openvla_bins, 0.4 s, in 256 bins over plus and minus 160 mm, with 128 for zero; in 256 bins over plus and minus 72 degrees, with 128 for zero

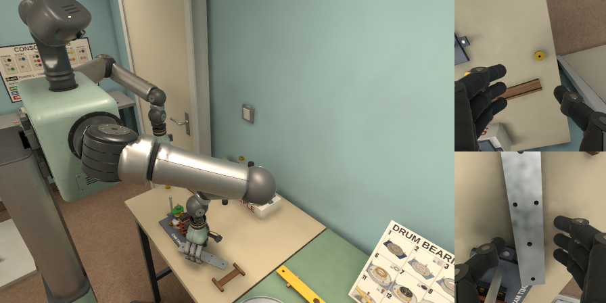R -105 384 1097, -1 85 53, -41 48 -78, 59, tips 0 -40 145, 23 36 147, 0 36 147, -23 36 147. L -301 42 1353, 1 85 53, -32 -50 80, 58, tips 0 38 145, 23 -37 146, 0 -37 147, -23 -36 146. Base. Camera 939, 0 -85 -53

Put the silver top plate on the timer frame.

129 134 132 128 128 128 117 128 128 128 128 129 128 128 129 128 128 129 128 128 128 128 128 128 128 117 128 128 128 128 128 128 128 128 128 128 128 128 128 128 128
